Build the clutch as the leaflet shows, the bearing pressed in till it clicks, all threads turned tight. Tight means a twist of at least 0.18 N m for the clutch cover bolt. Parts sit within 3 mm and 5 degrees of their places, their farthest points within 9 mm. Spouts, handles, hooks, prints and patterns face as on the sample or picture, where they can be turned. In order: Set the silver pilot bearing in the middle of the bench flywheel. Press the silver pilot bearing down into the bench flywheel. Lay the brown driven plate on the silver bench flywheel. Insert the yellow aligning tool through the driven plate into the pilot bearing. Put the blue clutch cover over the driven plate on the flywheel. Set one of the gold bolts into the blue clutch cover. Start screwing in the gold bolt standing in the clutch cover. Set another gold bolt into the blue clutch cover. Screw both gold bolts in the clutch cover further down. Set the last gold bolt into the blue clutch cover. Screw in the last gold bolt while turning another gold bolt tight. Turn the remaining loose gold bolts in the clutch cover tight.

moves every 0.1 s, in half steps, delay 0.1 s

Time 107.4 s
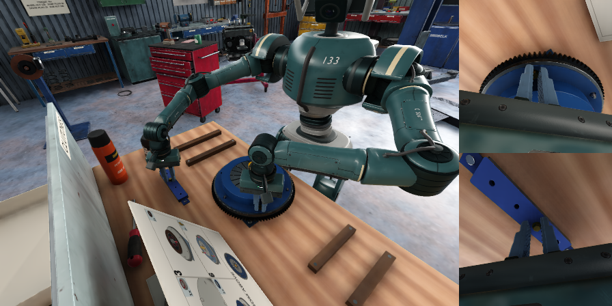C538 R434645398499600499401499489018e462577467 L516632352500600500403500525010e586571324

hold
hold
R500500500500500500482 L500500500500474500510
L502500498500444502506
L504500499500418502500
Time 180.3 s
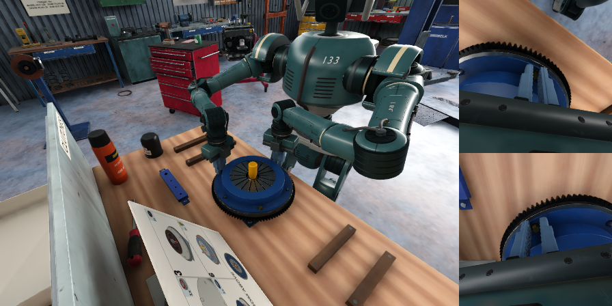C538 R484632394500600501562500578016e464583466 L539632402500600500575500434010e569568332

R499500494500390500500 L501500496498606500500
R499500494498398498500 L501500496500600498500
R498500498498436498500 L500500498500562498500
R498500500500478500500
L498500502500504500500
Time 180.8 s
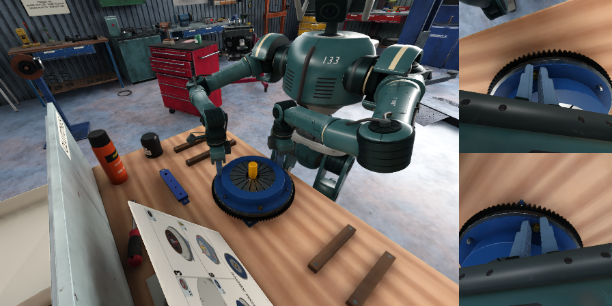C538 R484632393500600500488500599016e463580465 L540632400500600500509500400010e569563332

R500500500500500500500
hold
R500500502500506500484 L498500502500494500510
R500500502500530500500 L498500502500472500506
R500500502500558500500 L499500504500446500500
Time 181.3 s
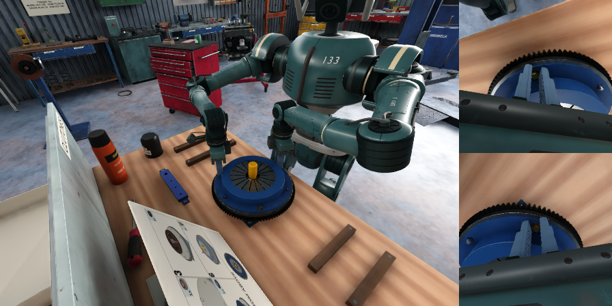C538 R484632393500600500492500600012e463580465 L540632401500600500512500401017e569563332

R501500506502584500500 L499500504500418502500
R501500506502602500500e503508504 L499500504500398502500
R503500506502606500500 L496500503500390500500
R503500506502598500500 L496500503500396500500
R503500504502562500500 L498502502500436500500
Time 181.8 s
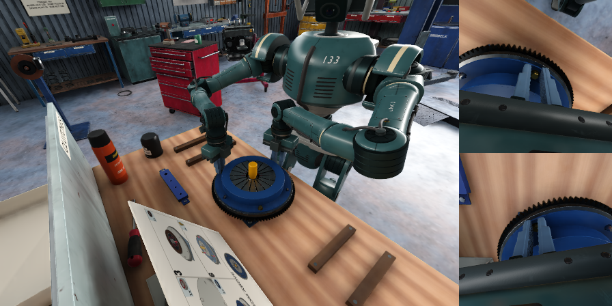C538 R484632394500600500570500571010e464582466 L539632402500600500583499444016e569568333

L498500502500478502500
hold
R500500500500500500500 L500500500500500500500
hold
R500500500500496500510 L500500500500506500484
R500500500500474500506 L502500498500530500500
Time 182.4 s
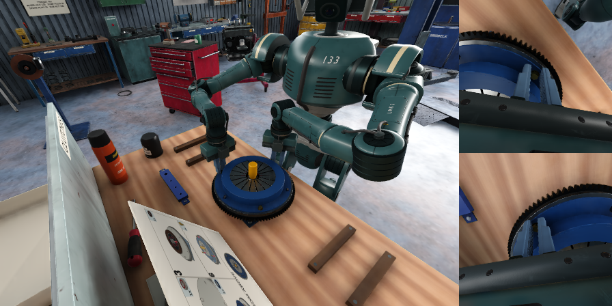C538 R484632394500600500582499557010e464584466 L539632402500600500592500461016e569570333

R498500498500446500500 L504500497500560500500
R495500497500418500500 L504500497500584500500
R497500494498398500500 L503500495500600498500
R499500494498390500500 L501500496498606498500
R497500496500398500500 L499500496498600500500
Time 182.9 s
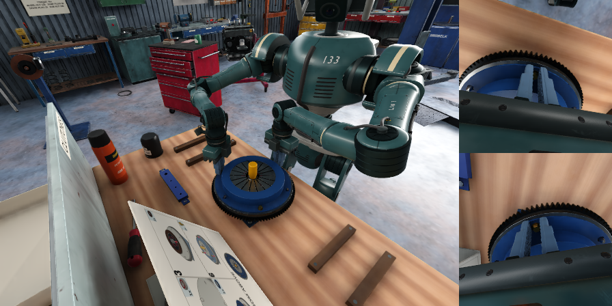C538 R484632393500600501536499593016e464581465 L539632401500600500553500415010e569566332

R499500496500436500500 L500500498500562500500
L498500500500522500500
R500500500500496500500
hold
hold
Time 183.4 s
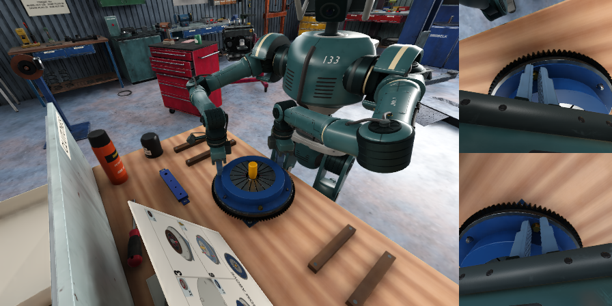C538 R484632393500600501487499599016e463579465 L540632400500600500508500400010e569563332

R498500502500532500484 L498500502500472500510
R499500504500564500500 L497500505500442502506
R501500506500586500500 L497500505500416502500e498512502
R503500506500600500500 L499500504502400500500
R505500505500606500500e503510504 L499500504502392500500
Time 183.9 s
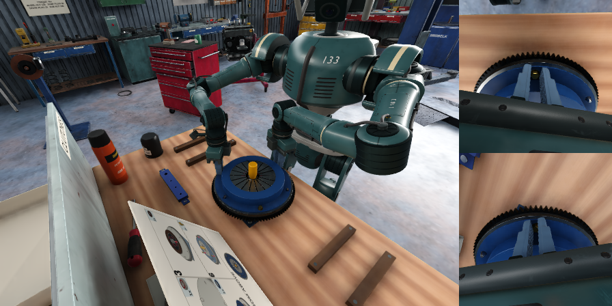C538 R484632393500600500528500596010e464581465 L539632401500600500545500411016e569565332

R505500503502598500500 L496500503500396500500
R504500501502562500500 L498500502500434500500
L498500500
hold
L500500500500500500500
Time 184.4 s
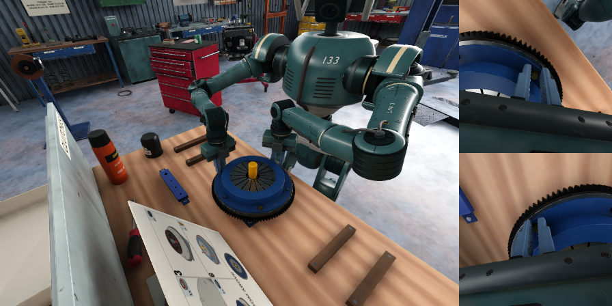C538 R484632394500600501582500557010e464583466 L539632402500600500592500461016e569569333

hold
hold
R500500498500474500510 L502500500500530500484
R498500498500444500506 L504500497500564500500
R497500496500416500500 L504500497500586500500
R497498494498398500500 L503500495498600500500
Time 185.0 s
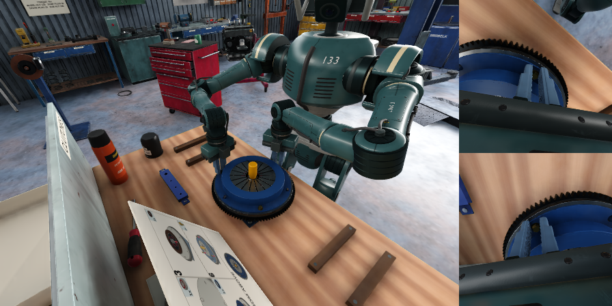C538 R484632394500600501569500573016e464583466 L539632402500600500580500441010e569568333

R497500494498390500500 L503500495498606500500
R497500496500396500500 L501500496498600500500
R500500498500436500500 L499500496500562498500
R500498498500478500500
hold
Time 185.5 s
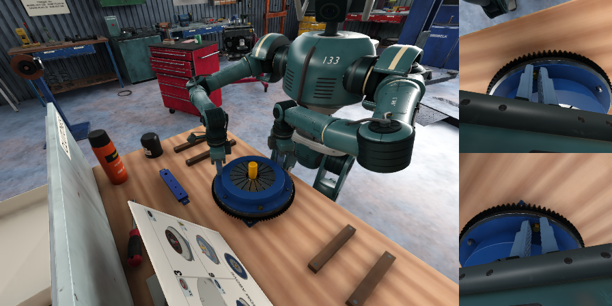C538 R484632392499600500489500599016e463579465 L540632400500600500510500400010e569563332

hold
R500502502500530500484 L498500502500474502510
R501502504500562500500 L499500504500444502506
R501500504500586500500 L497500505500418500500
R501500506500600500500 L497500505500400500500
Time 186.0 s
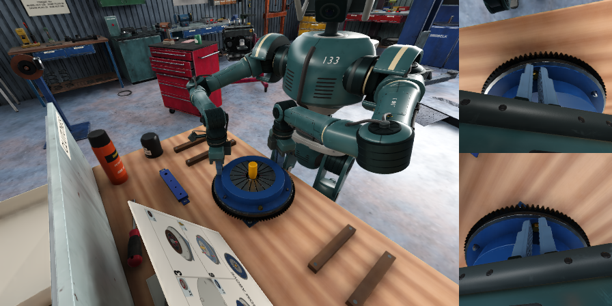C538 R484632393499600501510500599011e463580465 L540632401500600500529500404010e569564332

R503500506500606500500 L495500505500390502500
R503500504502600500500e503508504 L494500503500396502500
R502500502502562500500 L498502500500436500500
R500500502500522500500 L500502500500478500500
L500500500
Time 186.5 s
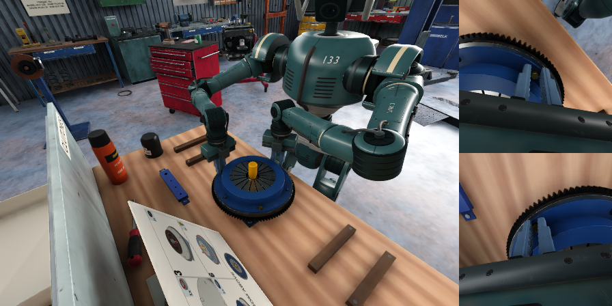C538 R484632394500600501581500559010e464583466 L538632402500600500591500459016e569570333

hold
L500500500500500500500
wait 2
R498500500500472500510 L502500500500530500484
R498500498500444500506 L504500499500562500500
R497500496500418500500 L504498497500586500500
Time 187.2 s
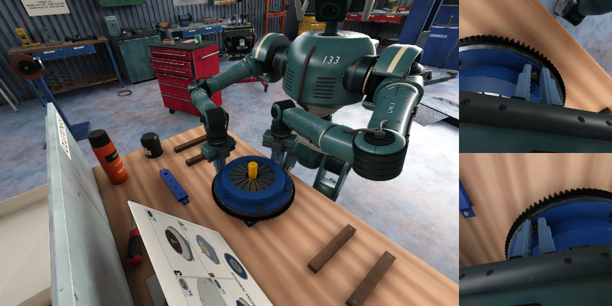C538 R484632394500600500577500564010e464583466 L539632402500600500588500453015e569569333

R497500494500398500500 L504498497500600498500
R497500494500390500500 L503498495500606498500
R499500494498396500500 L501498496500600500500
R502500498498436500500 L502498498498562500500
R500498500500478500500
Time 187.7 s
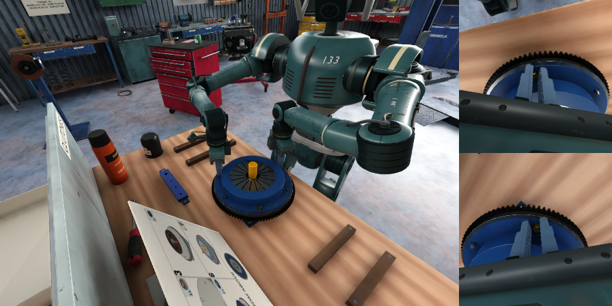C538 R484632392499600500492500600016e463580465 L540632401500600500512500401010e569564332

L500498500500504500500
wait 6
L500496502
hold
hold
R500500502500530500484 L500496502500474500510
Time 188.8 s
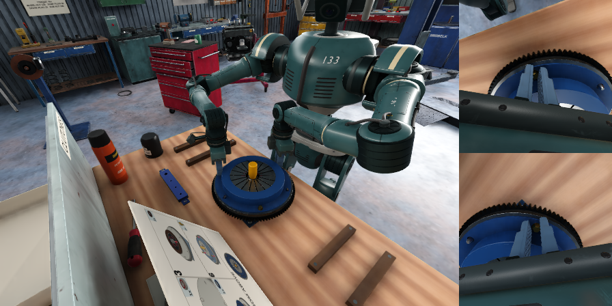C538 R484632392499600500488500599016e463579465 L540632400500600500508500400010e569563332

R501500504500562500500 L499496504500444500506e496502503
R501500506500586500500 L499498504500416500500
R501500506502600500500 L499502504500398500500
R503500506502606500500 L499502504502390502500
R503500504500598500500 L496500503500396502500
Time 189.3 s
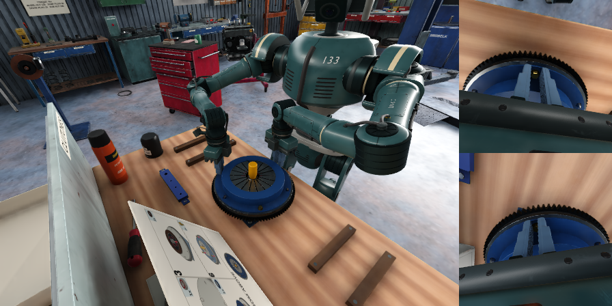C538 R484632393500600501546500589010e464582466 L539632401500600500562500422016e569566332

R502500502500560500500 L496500501500436500500
R500500500500522500500 L498500500500478500500
R500500500
hold
hold
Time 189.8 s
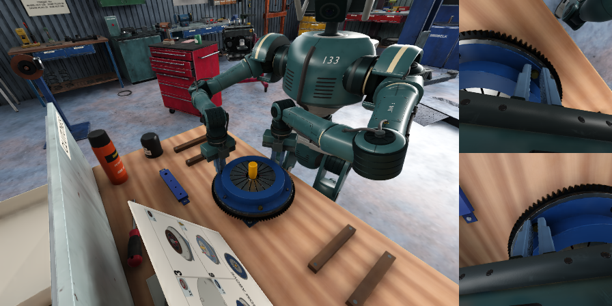C538 R484632394500600501582500557010e465584466 L539632402500600500592500461016e569569333

hold
L500502500
hold
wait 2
R498500498500474500510e496488499 L502500500500530500484
R498500498500444500506 L502500500500562500500
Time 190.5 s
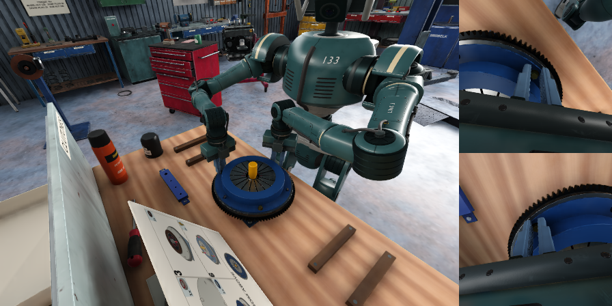C538 R484632394500600501580500560010e465584466 L539632402500600500591500458016e569569333

R497500496500418500500 L504500497500586498500
R497500496500398500500 L503500495500600498500
R497500494498390500500 L501500496498606500500
R499500494498396500500 L501500496498600500500
R500500498500436500500 L500500498500562500500
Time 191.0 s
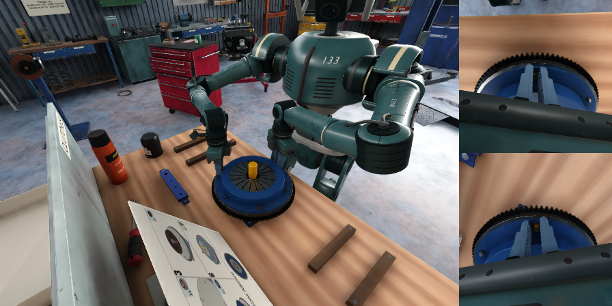C538 R484632393499600500507500600016e463580465 L540632401500600500526500403010e569564332

R500500500500478500500
hold
L500500500500500500500
R500500500500506500484 L498500500500496500510
R500500500500530500500 L498500502500474500506
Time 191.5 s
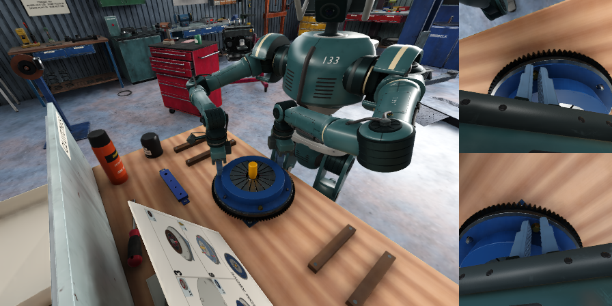C538 R484632393499600500488500599016e463579465 L540632400500600500509500400010e569563332

R500500502500558498500 L501500504500446500500
R501500504502584498500 L499500504500418500500
R501500506502600500500 L497500505500398500500
R503500504502606500500 L497500505502390500500
R503500504502600500500 L496500503502398502500
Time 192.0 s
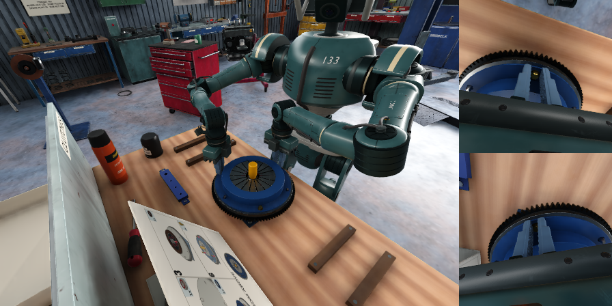C538 R484632394500600500555499584010e464582466 L539632402500600500570500429016e569566332

R502500502500562500500 L498500500500436500500
hold
L500500500500496500500
R500500500500500500500
hold
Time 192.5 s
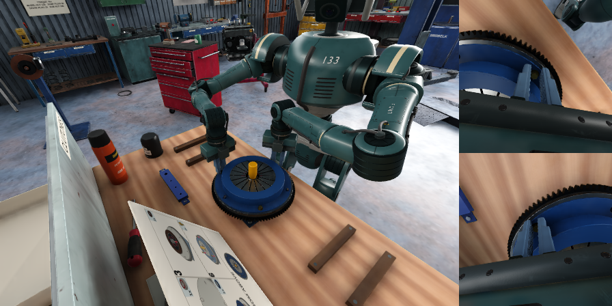C538 R484632394500600500582499558010e465584466 L539632402500600500592500461016e569570333

R500500500500496500510 L500500500500506500484
R500500498500474500506 L500500500500532500500
R498500498500446500500 L502500500500560500500
R497500496500418500500e493480497 L504500497498584500500e496474499
R497500496498400500500 L504500497498600500500
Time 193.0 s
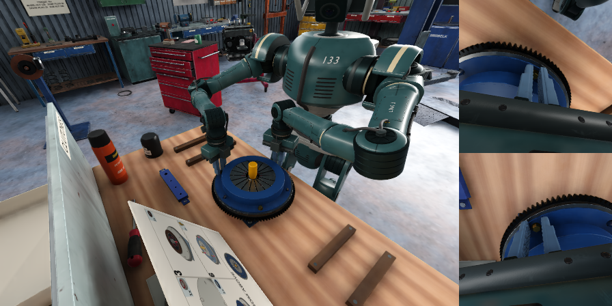C538 R484632394500600501568499573020e464583466 L539632402500600500581500441010e569568332

R497500496498392500500 L503500495500606498500
R497500494498396500500 L501500496500600498500
R499500496500434500500 L502500498500562500500
L500500500500522500500
hold
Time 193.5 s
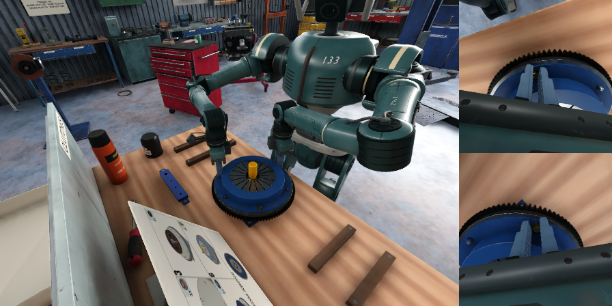C538 R484632392500600500487499599016e463579465 L540632400500600500509500400010e569562332

hold
hold
hold
R500500502500530500484 L500500502500474500510
R501500504500562500500 L499500504500444500506
R501500504500586500500 L499500504500416500500
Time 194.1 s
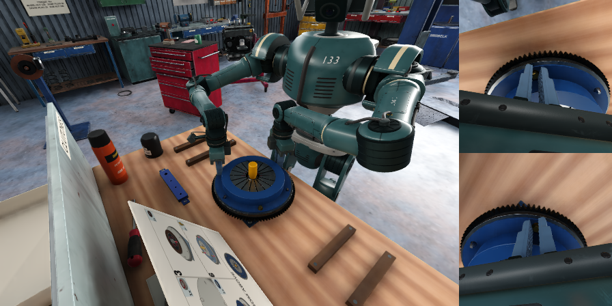C538 R484632393500600500503500600011e463579465 L540632401500600500522500402016e569563332

R501500504502600500500 L496500503500398502500
R503500504502606500500 L497502505500390502500
R503500504500598500500 L496500503500398500500
R502500502500562500500 L496500503500436500500
hold
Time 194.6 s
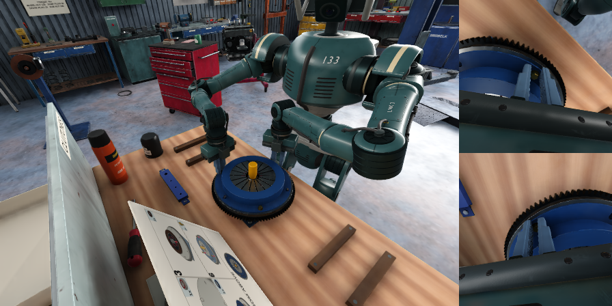C538 R484632394500600500579500561010e464584466 L539632402500600500590500457016e569569333

L500500500500496500500
hold
hold
R498500498500474500510 L502500498500532500484
R498500498500444500506 L504500497500564500500
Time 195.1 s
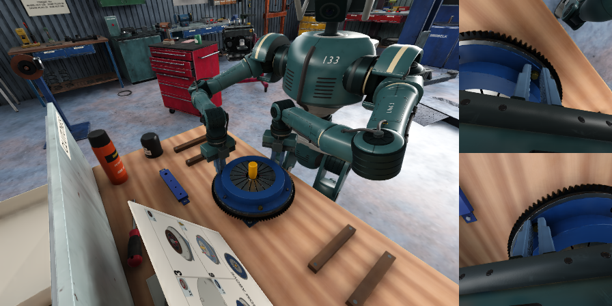C538 R484632394500600500580500560010e465584466 L539632402500600500591500458016e569569333

R497500496500418500500 L504500497500586500500
R497500496498398500500 L503500495500600500500
R499500494498390500500e493478495 L503500495500606498500
R499500496500398500500 L501500496498598498500
R499498496500436500500 L500500498500562500500
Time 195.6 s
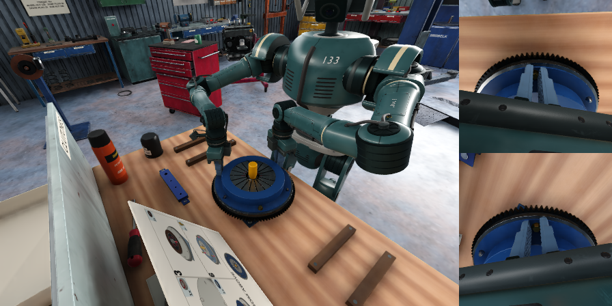C538 R484632393500600500506500600016e463580465 L540632401500600500526500403010e569564332

L500500500500522500500
R500500500500496500500
hold
hold
R500500502500532500484 L500500502500474500510
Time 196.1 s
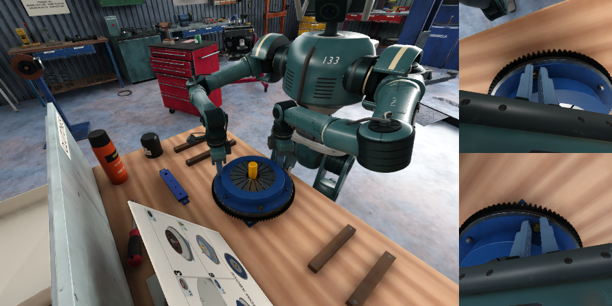C538 R484632392500600501487499599016e463579464 L540632400500600500508500400010e569563332

R501500504500564500500 L499500504500444500506
R501500506500586500500 L497500505500418500500
R501500504500600500500 L496500503500398502500
R503500504502606500500 L498500502500390502500
R503500504502600500500 L496500503502396500500e501516504
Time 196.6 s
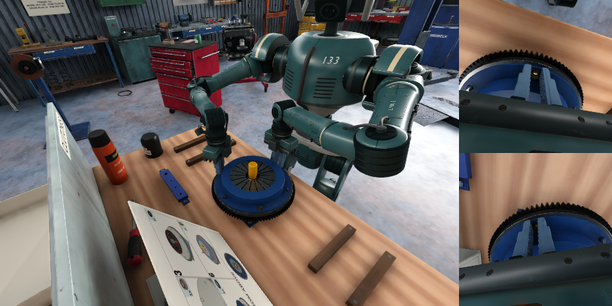C538 R484632393500600500555500584010e464581466 L539632401500600500570500428016e569567332

R502500502500562500500 L496502501502434500500
hold
R500500500500504500500
hold
hold
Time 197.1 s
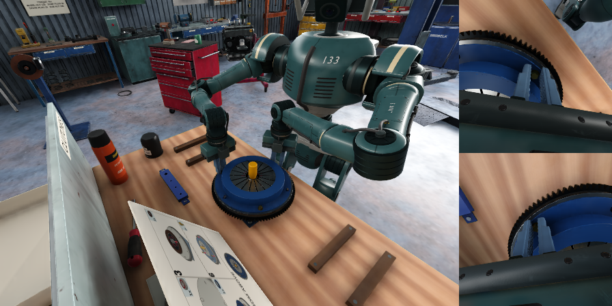C538 R484632394500600500582500557010e464584466 L539632402500600500592500461016e569569333

R498500498500472500510 L502500500498530500484
R498500498500442500506 L504500497498562500500
R497500496500418500500 L504500497500586498500
R497500496500400500500 L503500495500600498500
R499502496500390500500 L503500495498606498500
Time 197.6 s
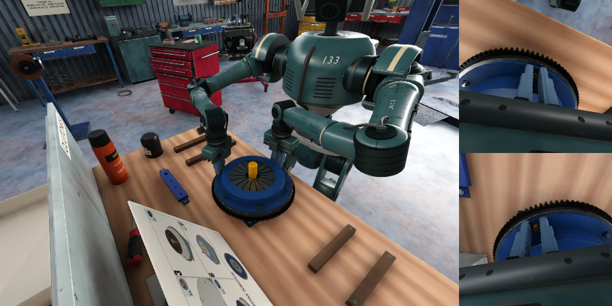C538 R484632393500600501546500589016e464582465 L539632401500600500561500421010e569566332

R499500494498396500500 L501500496498598500500
R499500496498436500500 L502500498500562500500
R498500500500478500500
L500498500
R500500500500500500500
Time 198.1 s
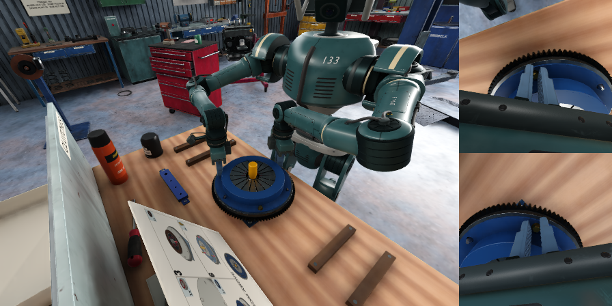C538 R484632393499600500488500599016e463579465 L540632400500600500508500400010e569563332

R500498500500506500484 L500498500500496500510
R500500502500530500500 L500498502500474500506
R501500504500560500500 L501500504500446500500
R503500504500584500500e501506504 L499502504500418500500
R503500506500600500500 L496500503500398500500
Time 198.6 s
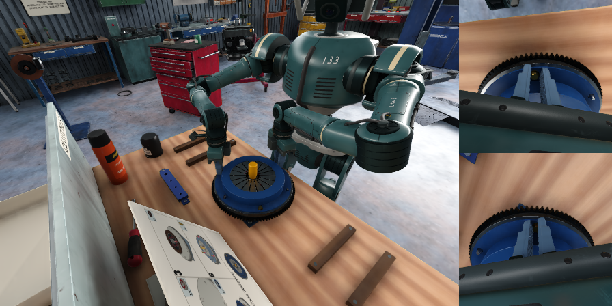C538 R484632393499600500519500598010e463580465 L540632401500600499536499407016e569564332

R505500503502606500500 L496500503502392502500
R505500503502598500500 L496500503500398502500
R504500501500560498500 L498500502500434500500
R502500500500522498500
hold
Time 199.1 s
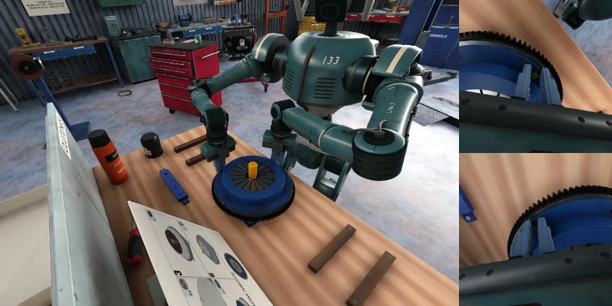C538 R484632394500600501582500558010e464583466 L539632402500600500592499461016e569569333

R500500498500500500500
R500500498500494500510 L500500500500506500484
R500500498500472500506 L500500500500530500500
R498500498500446500500 L502500498500560500500
R497500496498420500500 L503500495500584500500
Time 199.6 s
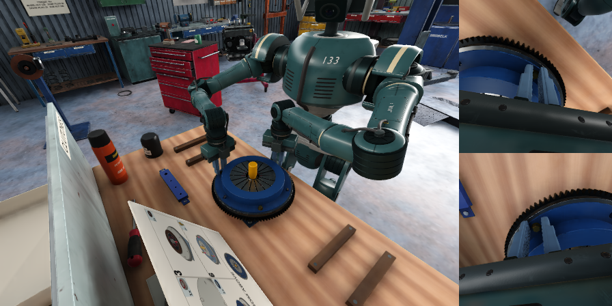C538 R484632394500600501573499569016e464583466 L539632402500600500585500447010e569569333

R497500494498400500500 L503500495500600500500
R497500494500392500500 L503500495498606498500
R499500494500396500500 L501500494498598498500
R500500498500434500500 L501500496500562500500
L500500498500522500500
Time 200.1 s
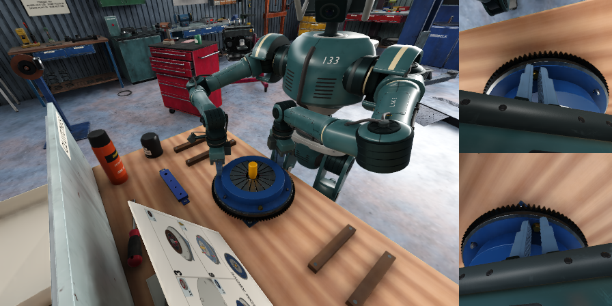C538 R484632392500600500492499600016e463580465 L540632400500600500513500401010e569564332

hold
hold
R500500502500530500484 L500500502500474500510
R501502504500562500500 L498500502500444500506
R501502504500586500500 L499500504500416500500e497512505
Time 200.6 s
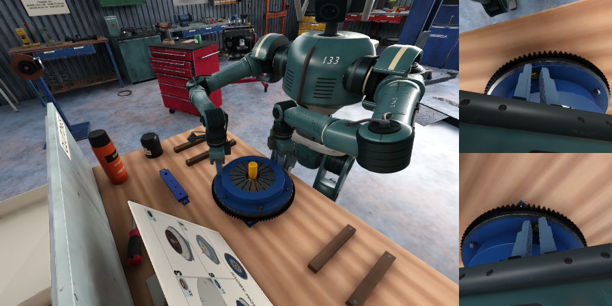C538 R484632393500600500497500600012e463580465 L540632401500600500516500401014e569564332

R501500504500596500500 L499500504500404500500
R503500504500576500500 L498500502500422502500
R502500502500550500500 L498500500500448502500
R502500502500538500500e500500500 L498500502500460500500
R502500500502534500500 L498500502500464500500
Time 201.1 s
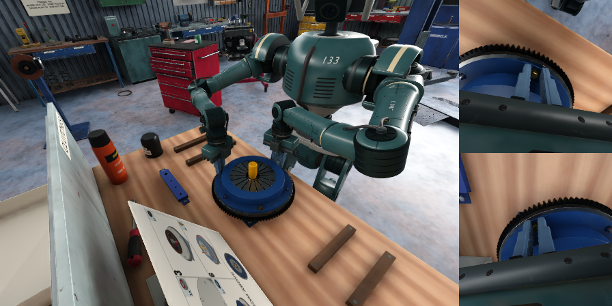C538 R484632394500600500562500578010e464583466 L539632401500600500576500435016e569567332

R502500500502534500500 L498500500500464500500
R502500500500532500500 L498500500500466500500
R500500500500520500500 L500500500502478500500
L500500500
hold
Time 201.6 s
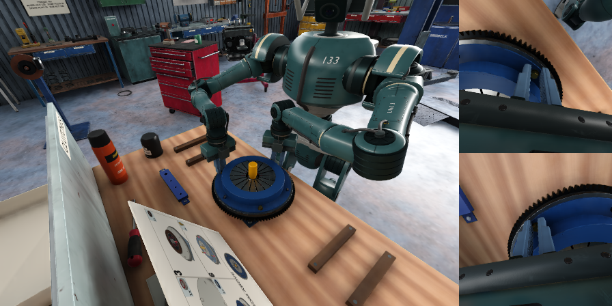C538 R484632394500600501582500557010e464583466 L539632402500600500592500461016e569569333

hold
R500500498500474500510 L502500500500532500484
R498502498498444500506 L502500500498564500500
R497502496498416500500 L504500497498586500500
R497500496500398500500 L503500495500600498500
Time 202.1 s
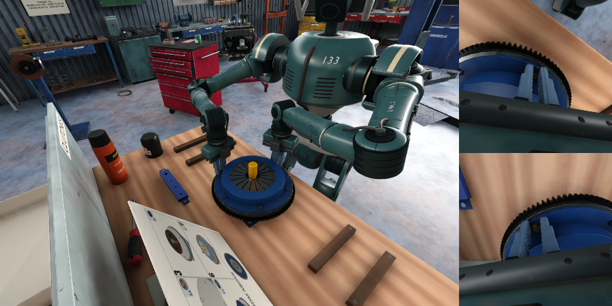C538 R484632393500600500562500578016e464583466 L539632401500600500575500434010e569568333

R497500494500392500500 L503500495500606498500
R499500494500396500500 L503500495498598500500
R500500498500434500500 L502500498498562500500
hold
R500500500
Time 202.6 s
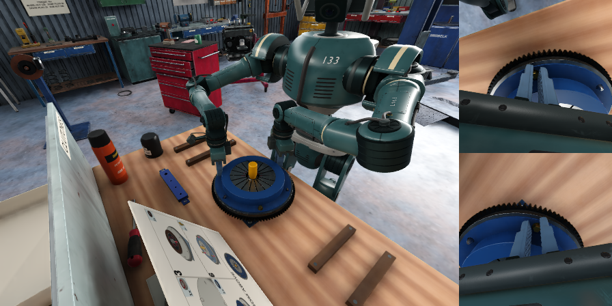C538 R484632392499600500489500599016e463579465 L540632400499600500510500400010e569563332

R500500500500500500500
hold
R500500500500506500484 L500500500500496500510
R500500502500530500500 L500500502500474500506
R501500504500560500500 L500500502500446500500
R503500504500584500500 L498500502500420500500
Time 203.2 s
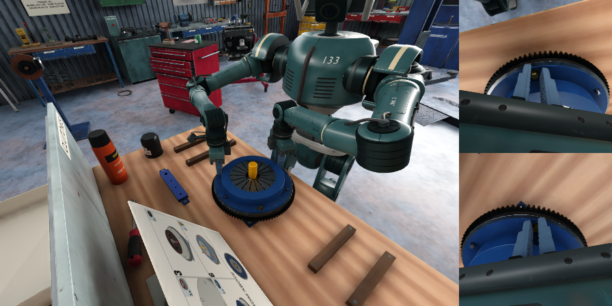C538 R484632393499600500503500600010e463580465 L540632401500600500522500403016e569563332

R503500504500600500500e503508504 L497500505502400500500e498514502
R505500503500606500500 L497500505502390502500
R500500500500486500500 L500500500500514500500
hold
L502500498
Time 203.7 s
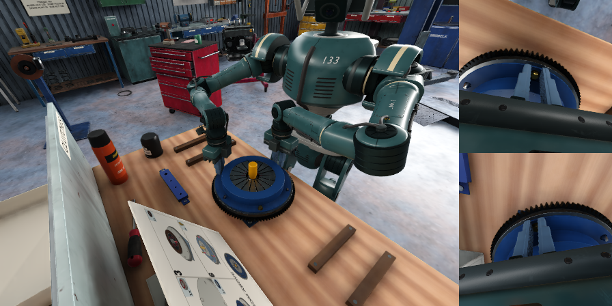C538 R484632393500600500543500590010e464581466 L539632401500600500559500419016e569566332

R500500500
hold
R500500500500502500500 L500500500500502500484
R500500500500516500500 L500500500500512500500
R500500502500530500500 L500500498498526500500
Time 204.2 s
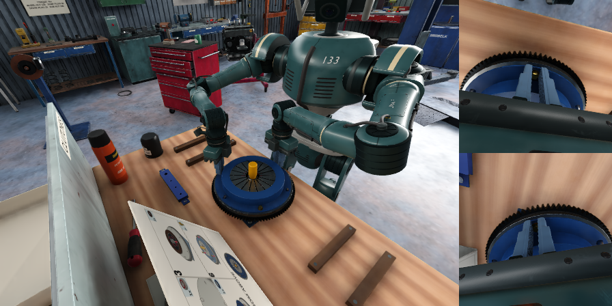C538 R484632393500600500543500590010e464581465 L539632401500600500555500416012e569565332

R500500502500534500500 L502500498498540500500
R500500502500532500500 L502500498500548500500
R500500502502526500500 L500500498500550498500
R500500500502518500500 L500500498498548498500
L500500498500530500500
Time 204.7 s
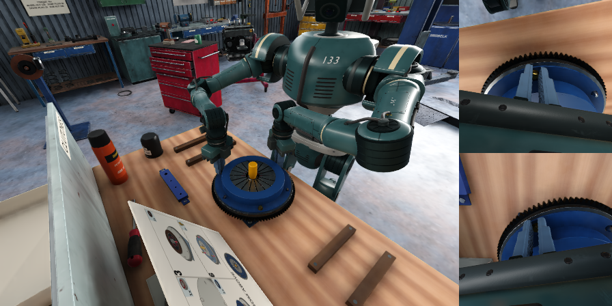C538 R484632394500600501564499577010e464582466 L540632401500600500518500402011e569563332

R500500500 L500500500500510500500
hold
hold
R500500500500502500510 L500500502500474500510
R500498500500502500507 L499500504500444500504
